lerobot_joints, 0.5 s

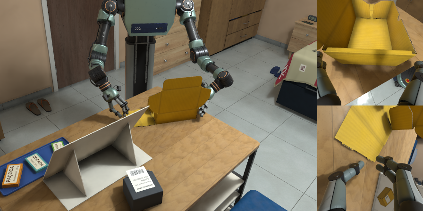R joints 29 18 79 46 -81 -46, 660 -257 47, 45 45 -77, 54 54 64, 26, tips 0 -22 145, 12 21 146, -12 21 147. L joints 39 8 56 59 -93 3, 627 130 36, 6 -78 -62, -100 -7 -2, 126, tips 0 102 126, 12 -103 128, -12 -102 129. Torso joints 699. Base. Camera 1911 -465 955, -79 25 -56, 26 96 7
{"right_j1.pos": 28.7, "right_j2.pos": 17.9, "right_j3.pos": 79.5, "right_j4.pos": 45.6, "right_j5.pos": -80.7, "right_j6.pos": -45.9, "right_grip.pos": 21, "right_thumb_x.pos": 0.0, "right_thumb_y.pos": -22.4, "right_thumb_z.pos": 145.4, "right_index_x.pos": 11.5, "right_index_y.pos": 21.2, "right_index_z.pos": 146.2, "right_middle_x.pos": -11.5, "right_middle_y.pos": 20.9, "right_middle_z.pos": 146.6, "left_j1.pos": 39.1, "left_j2.pos": 8.4, "left_j3.pos": 56.2, "left_j4.pos": 58.7, "left_j5.pos": -93.4, "left_j6.pos": 2.8, "left_grip.pos": 100, "left_thumb_x.pos": 0.0, "left_thumb_y.pos": 102.1, "left_thumb_z.pos": 126.1, "left_index_x.pos": 11.5, "left_index_y.pos": -102.6, "left_index_z.pos": 128.5, "left_middle_x.pos": -11.5, "left_middle_y.pos": -101.9, "left_middle_z.pos": 128.8, "t1.pos": 698.9, "forward.pos": 0.0, "left.pos": 0.0, "turn_left.pos": 0.0}

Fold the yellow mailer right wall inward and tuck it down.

{"right_j1.pos": 28.7, "right_j2.pos": 17.9, "right_j3.pos": 79.5, "right_j4.pos": 45.7, "right_j5.pos": -80.6, "right_j6.pos": -45.9, "right_grip.pos": 21, "right_thumb_x.pos": 0.0, "right_thumb_y.pos": -22.7, "right_thumb_z.pos": 145.8, "right_index_x.pos": 11.5, "right_index_y.pos": 20.9, "right_index_z.pos": 146.2, "right_middle_x.pos": -11.5, "right_middle_y.pos": 21.0, "right_middle_z.pos": 146.5, "left_j1.pos": 38.9, "left_j2.pos": 7.0, "left_j3.pos": 56.1, "left_j4.pos": 57.5, "left_j5.pos": -92.5, "left_j6.pos": 3.0, "left_grip.pos": 100, "left_thumb_x.pos": 0.0, "left_thumb_y.pos": 94.1, "left_thumb_z.pos": 132.1, "left_index_x.pos": 11.5, "left_index_y.pos": -94.1, "left_index_z.pos": 133.9, "left_middle_x.pos": -11.5, "left_middle_y.pos": -93.4, "left_middle_z.pos": 134.3, "t1.pos": 698.9, "forward.pos": 0.1, "left.pos": 0.1, "turn_left.pos": 0.0}
